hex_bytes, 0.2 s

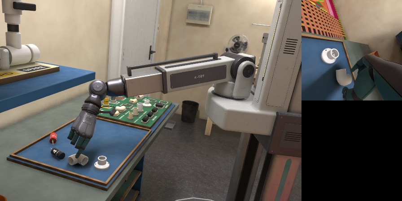R -209 473 835, -34 94 -6, 16 0 -99, 29, tips 15 15 122, 15 80 123, 6 36 87, -9 31 79, -18 32 70. Base. Camera 1337, 3 30 95, 99 -11 0

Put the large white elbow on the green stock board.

8408018A37EA7F5807B19800800800800800800800800800800800800800800800800800800
